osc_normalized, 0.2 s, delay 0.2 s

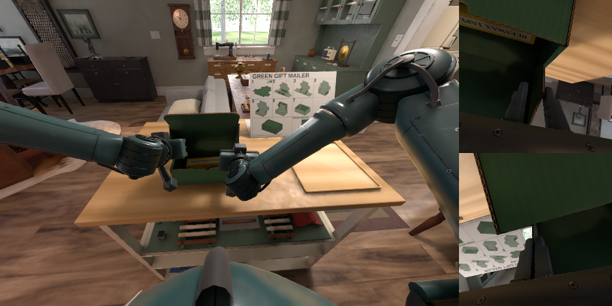R 522 -58 960, 95 -5 -31, 7 100 5, 2. L 506 146 989, 84 3 -55, -6 100 -4, 24. Base. Camera 114 -6 1283, 77 -5 -64, -6 -100 0

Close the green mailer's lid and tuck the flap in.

[0.000, 0.000, 0.000, 0.000, 0.000, 0.000, 1.00, -0.127, 0.062, 0.155, 0.139, 0.224, -0.183, 0.31, 0.000, 0.000, 0.000]
